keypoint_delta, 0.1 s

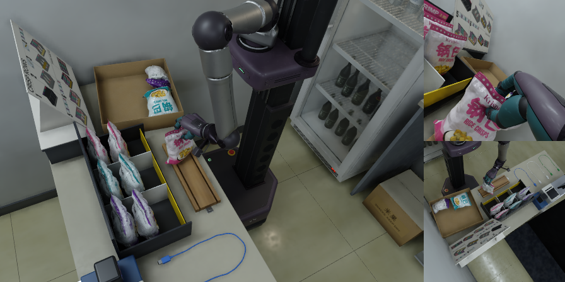R -42 924 782, -36 88 31, -67 -47 57, 9, tips 15 34 124, 21 57 125, 4 59 125, -13 55 122, -28 56 110. Base. Camera 1896, 6 77 63, 100 -8 0

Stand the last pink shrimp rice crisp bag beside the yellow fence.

R500500500494496505506505495t501507498i500497499m500499500r500498500l500499500
